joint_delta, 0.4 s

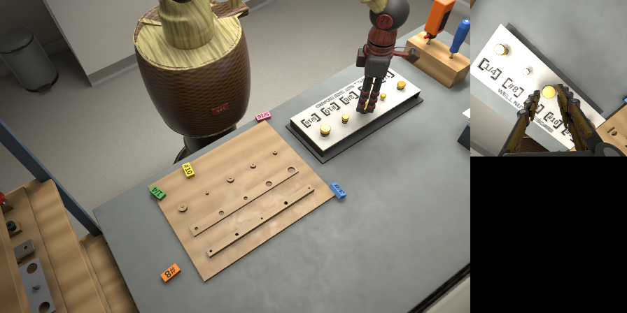R joints -36 18 34 89 0 39 165, 493 336 88, 0 0 -100, 78 -63 0, 39. Torso joints 261. Base. Camera 1026 -256 891, -55 19 -81, 45 89 -9

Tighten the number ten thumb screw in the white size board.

R506485493506499517199487 B500500500
